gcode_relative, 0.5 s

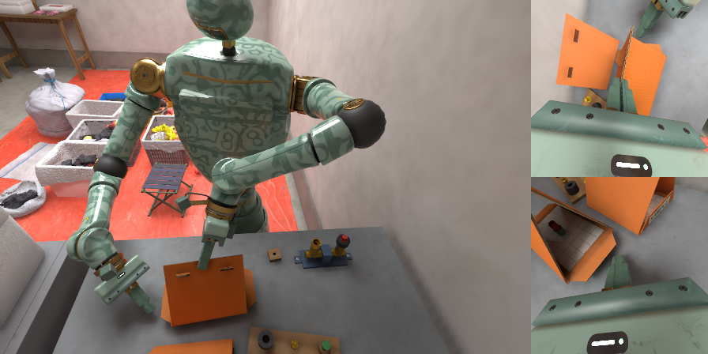R 586 -107 32, 38 70 -61, 88 -47 1, 0. L 519 23 161, 56 -22 -80, -82 -24 -51, 2. Base. Camera 803 164 709, -74 -3 -67, -10 99 6

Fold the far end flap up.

T1 G91 G1 X-0.9 Y9.8 Z-10.6 A0.0 B0.0 C-0.5 S0.0
T2 G91 G1 X0.0 Y0.0 Z0.0 A0.0 B0.0 C0.0 S0.0
